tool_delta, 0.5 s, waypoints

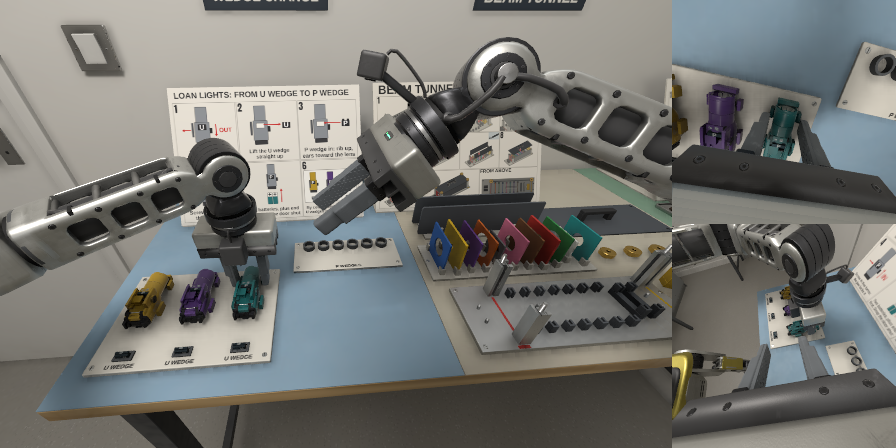R -12 188 281, -76 65 -6, -8 0 100, 40. L -147 365 339, 0 100 5, 100 0 8, 40. Base. Camera 397, 0 59 80, 100 0 0

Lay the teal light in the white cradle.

R500500500 L497500455500500500501 B500500500
